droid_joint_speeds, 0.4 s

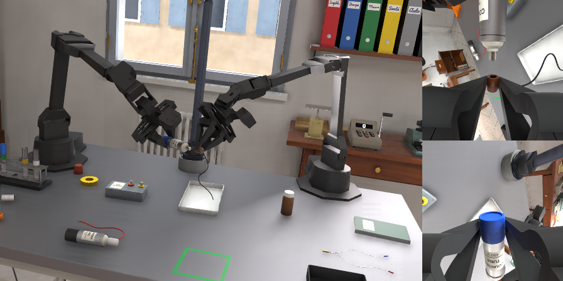R joints 50 13 94 40 73 -10, 236 -63 161, -43 44 -79, -61 51 61, 26. L joints 70 7 103 -43 38 142, 314 33 179, 60 -41 -69, -46 53 -72, 15. Camera 1418 67 527, -96 -1 -28, -3 100 9

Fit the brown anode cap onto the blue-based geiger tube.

[0.00, 0.00, 0.00, 0.00, 0.00, 0.00, 0.76, 0.00, 0.02, -0.02, 0.02, -0.02, 0.03, 0.92]
